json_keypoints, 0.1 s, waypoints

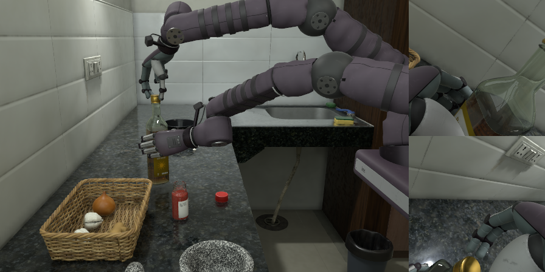R 785 -327 293, -2 -1 -100, 68 -73 -1, 42, tips 15 13 140, 24 70 141, 6 70 141, -9 33 69, -22 32 62. L 786 -328 142, 42 -83 -36, -89 -46 1, 55, tips 15 -8 140, 21 -78 141, 4 -78 141, -12 -78 136, -27 -74 121. Camera 642 753 467, -1 -96 -27, -100 1 0
{"right": {"points": [787.5, -326.1, 413.3, 764.3, -304.0, 293.6, 806.5, -349.5, 293.1], "thumb": [15.1, 13.3, 139.6], "index": [23.6, 70.2, 141.0], "middle": [6.4, 70.5, 140.7], "ring": [-9.1, 32.6, 68.8], "little": [-22.0, 31.7, 61.8]}, "left": {"points": [735.0, -228.5, 185.8, 752.3, -345.3, 142.6, 819.0, -311.2, 142.0], "thumb": [15.4, -7.9, 139.9], "index": [21.0, -77.5, 140.9], "middle": [4.1, -78.1, 140.5], "ring": [-12.4, -78.3, 136.1], "little": [-27.2, -73.8, 121.0]}}

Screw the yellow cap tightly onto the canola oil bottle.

{"right": {"points": [786.8, -322.3, 409.8, 755.1, -319.6, 290.0, 816.3, -326.0, 289.5], "thumb": [14.9, 12.5, 139.6], "middle": [6.3, 71.1, 140.6], "ring": [-9.1, 32.8, 69.0], "little": [-21.9, 31.6, 62.9]}, "left": {"points": [736.2, -227.9, 184.7, 759.8, -341.7, 142.1, 813.9, -314.0, 141.3], "thumb": [15.6, -42.8, 131.9], "index": [19.9, -56.2, 135.8], "middle": [4.2, -65.7, 137.3], "ring": [-12.1, -72.4, 135.1], "little": [-27.7, -73.5, 121.0]}}
